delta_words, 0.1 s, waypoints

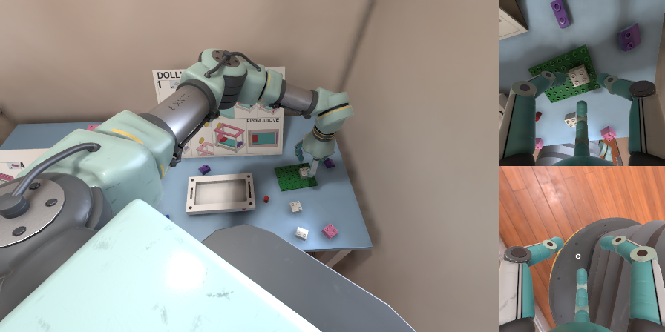R 130 1034 -303, -40 83 -38, -68 1 73, 60, tips 0 -38 147, 33 19 147, -33 19 147. L 196 608 451, -1 100 7, 95 -1 32, 50, tips 0 33 146, 29 -17 147, -28 -16 147. Base. Head 34 54. Camera 1460, 0 81 59, 100 0 0

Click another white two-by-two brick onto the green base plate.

R right 2 tipaway 0 close 1t500499500i500500500m500500500 L right 2 tipaway 0 open 1t500500501i500500500m500499500 B490509485 E499500
